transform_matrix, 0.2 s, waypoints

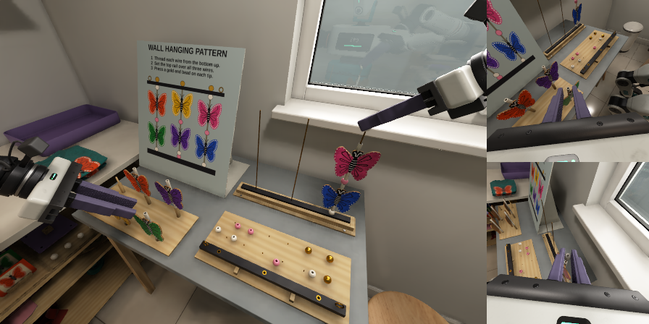R 606 -135 1055, 44 55 -71, 78 -63 0, 16. L 382 365 877, 40 -58 -71, -82 -58 0, 23. Base. Camera 154 23 1248, 77 21 -60, 26 -96 0
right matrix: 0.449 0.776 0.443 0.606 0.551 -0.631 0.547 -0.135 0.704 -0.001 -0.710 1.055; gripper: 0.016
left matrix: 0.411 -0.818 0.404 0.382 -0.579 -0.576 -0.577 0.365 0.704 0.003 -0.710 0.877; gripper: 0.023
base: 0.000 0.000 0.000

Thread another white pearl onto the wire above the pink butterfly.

right matrix: 0.449 0.775 0.444 0.606 0.550 -0.631 0.547 -0.135 0.704 -0.002 -0.710 1.054; gripper: 0.000
left matrix: 0.411 -0.818 0.404 0.382 -0.579 -0.576 -0.577 0.365 0.705 0.003 -0.710 0.877
